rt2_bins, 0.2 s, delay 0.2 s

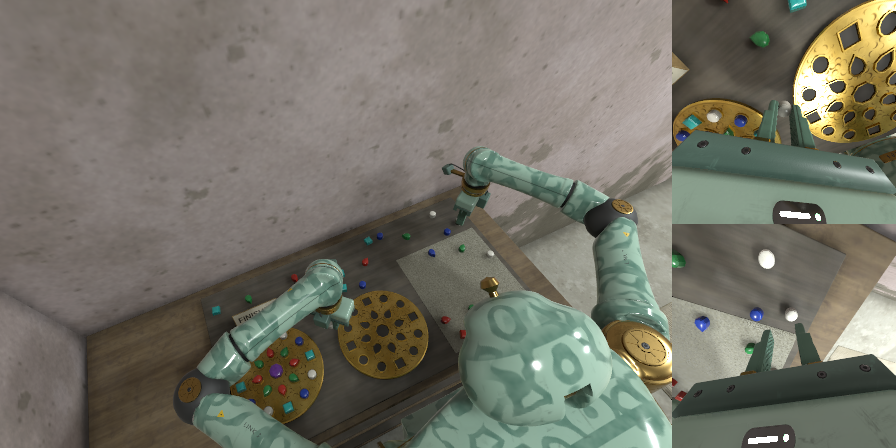R 598 -318 68, 0 1 -100, 53 -85 -1, 31. L 466 156 72, 0 0 -100, -70 -72 0, 18. Base. Camera 130 231 928, 57 -19 -80, -40 -91 -6

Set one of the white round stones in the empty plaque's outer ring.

0 130 127 127 128 127 128 183 126 123 127 128 128 128 255 128 128 128
